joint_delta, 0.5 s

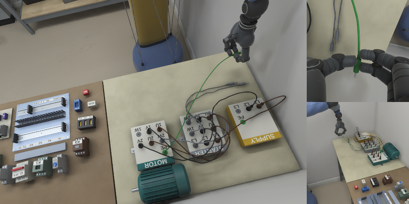R joints 102 0 -119 83 -60 14 -9, 792 172 125, 3 4 -100, -100 -6 -3, 3, tips 0 -13 157, 15 12 159, -15 13 159. Torso joints 810. Camera 1202 -289 846, -40 4 -92, 31 95 -9

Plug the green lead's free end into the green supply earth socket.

R500610615574495399883497t500516490i500485492m500484492
